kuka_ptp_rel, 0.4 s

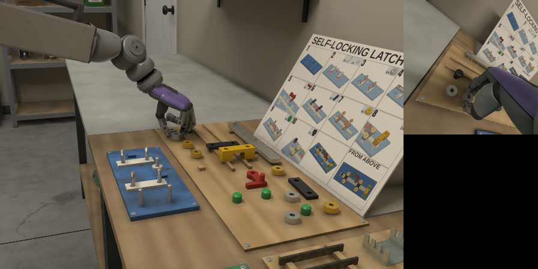R joints -82 74 172 -28 -45 47, 205 716 19, 0 0 -100, 66 75 0, 18, tips 16 30 122, 24 63 123, 6 64 123, -8 29 71, -17 30 61. Torso joints 705. Base. Camera 907 59 376, -64 68 -35, 72 69 3

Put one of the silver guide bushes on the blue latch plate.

PTP_REL {A1 0.99, A2 3.34, A3 -32.0, A4 0.67, A5 -3.56, A6 -0.62}
GRIP(3.4)
SET_ring({ring_x 0.1, ring_y -0.7, ring_z -2.6})
SET_little({little_x -0.7, little_y -0.2, little_z -1.4})
